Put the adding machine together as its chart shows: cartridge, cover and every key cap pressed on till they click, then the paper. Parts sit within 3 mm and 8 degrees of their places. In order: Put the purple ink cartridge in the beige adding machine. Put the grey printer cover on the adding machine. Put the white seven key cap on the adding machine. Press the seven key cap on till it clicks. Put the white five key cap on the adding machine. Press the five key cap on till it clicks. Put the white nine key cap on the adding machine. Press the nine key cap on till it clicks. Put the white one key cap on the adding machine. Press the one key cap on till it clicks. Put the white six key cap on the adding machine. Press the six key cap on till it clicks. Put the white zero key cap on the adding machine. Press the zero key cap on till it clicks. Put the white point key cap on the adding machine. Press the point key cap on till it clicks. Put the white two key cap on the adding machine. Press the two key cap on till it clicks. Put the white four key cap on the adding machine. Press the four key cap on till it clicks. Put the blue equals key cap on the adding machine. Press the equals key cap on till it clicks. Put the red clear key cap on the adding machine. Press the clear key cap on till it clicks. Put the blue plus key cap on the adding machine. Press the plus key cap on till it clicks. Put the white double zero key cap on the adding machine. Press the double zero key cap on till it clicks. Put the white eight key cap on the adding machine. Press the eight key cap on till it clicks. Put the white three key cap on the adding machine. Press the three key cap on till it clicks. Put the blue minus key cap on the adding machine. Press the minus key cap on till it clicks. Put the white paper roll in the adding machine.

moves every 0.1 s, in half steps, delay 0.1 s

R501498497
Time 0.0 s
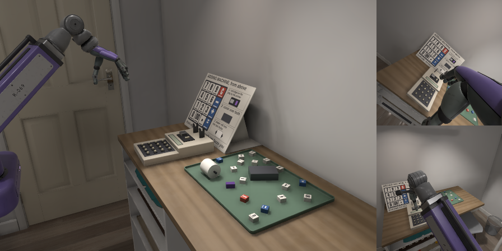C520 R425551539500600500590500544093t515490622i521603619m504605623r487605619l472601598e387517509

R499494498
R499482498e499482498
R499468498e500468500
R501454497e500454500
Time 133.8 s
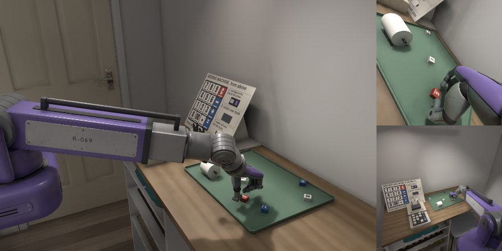C520 R540631452506600494568500573013t517525604i517570606m506536587r492531578l482532570e496575430

R503514501t501504500i501495499
Ri501495500
Rt500502500i501495500
Rt500503500i501495499
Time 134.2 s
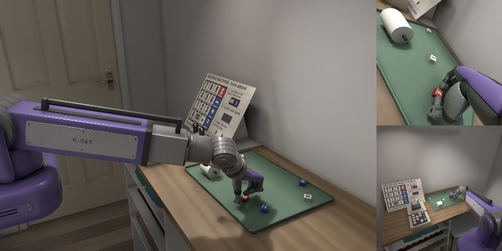C520 R540633452506600494568500573005t518529604i518563605m506536587r492531578l482532570e496577430

R499500498t500503500i501495499
Rt500499499i500499499
Rt500501498i500497498m500500499r500500498l501500499
Rt500503498i500496498m501498496r500499496l501499496
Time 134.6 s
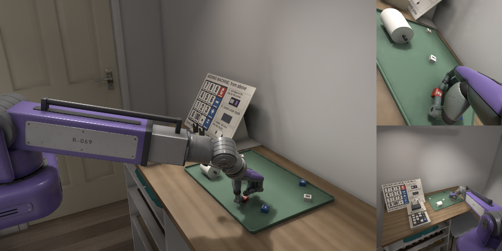C520 R540633452506600494568500573004t518529604i519561604m506536587r492531578l482532570e496577430

hold
Rt500504499m500498496r500499496l501499496
R500492500i501496498m500498496r500499496l501499496
R497482503500498500500m500498496r500499496
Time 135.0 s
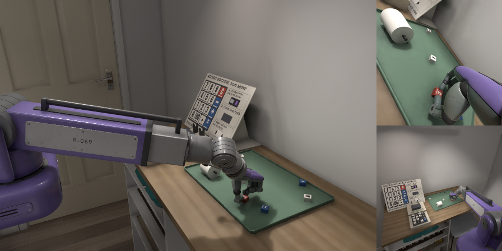C520 R540632452506600495568500573001t518532604i519561605m506533582r492530573l483531565e496576430

R485470518500492500500i501494497m500499496r500499496l501500496
R471456538501486502500m500499496r500499496l501500497
R451436566503474503500m500499496r500499496l501500497
R435426588504466505500t499503497i501495497m500499496r500499496l501500497
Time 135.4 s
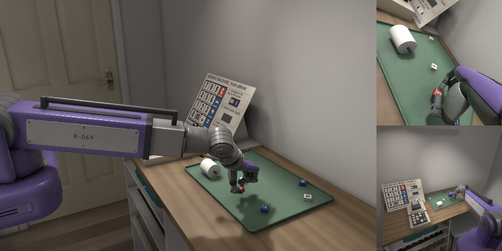C520 R535623460506600496561500580000t518532605i518561605m507532577r492529569l483531560e493569435

R425438602504460505500m500500496r500499496
R424462603504460505500
R424482603505460507500m500500497r500500497l500500499
R424494605505460507500
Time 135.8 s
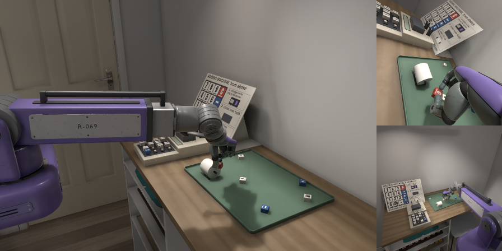C520 R519614481503600498536500593000t518532604i518562605m507532572r492528566l483531558e486561449

R422498605503458508500m500501498
R422500605503458509500
R424500605503460509500
R424500605503460508500m500500499r499501498
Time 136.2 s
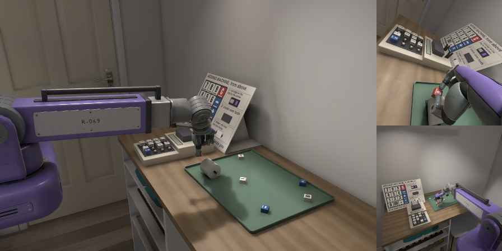C520 R503614504498600499507501600000t518532604i518562605m507533570r493528565l483531557e482562466

R422498605501460508500
R424500605501460508500
R426502604501460508500
R427508602501462508500
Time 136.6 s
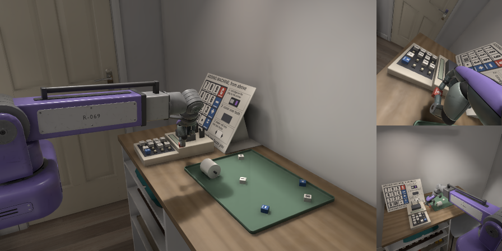C520 R485615528493600497475501597000t518532604i518562605m507532570r492529564l483531557e479562486

R442522582502470506500
R460532554501478504500
R479524526501488504500
hold
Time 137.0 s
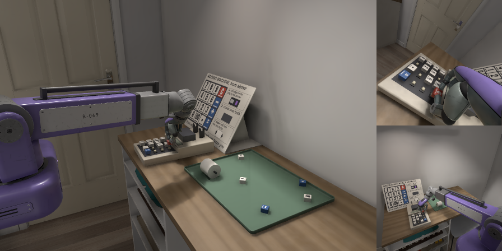C520 R477620538492600496462501593000t518532604i518562605m507532570r492529564l483531557e477566500

R499500498
hold
hold
R499506498502502499500
R499512496504504499500
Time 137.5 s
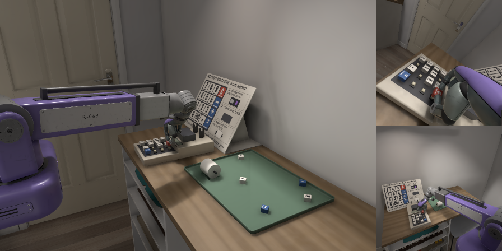C520 R477620538491600496462500593000t518532604i518562605m507532570r492529564l483531557e476567499

R499514496
R499512498
R499508498
R499506498
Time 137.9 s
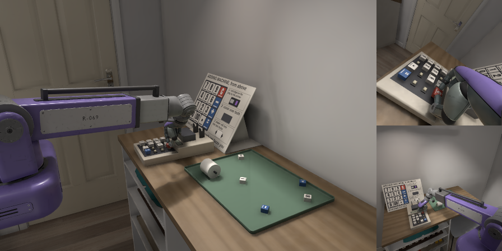C520 R477623538491600498464499593000t518532604i518562605m507532570r492529564l483531557e476570499

R499506498
R499506498
hold
hold
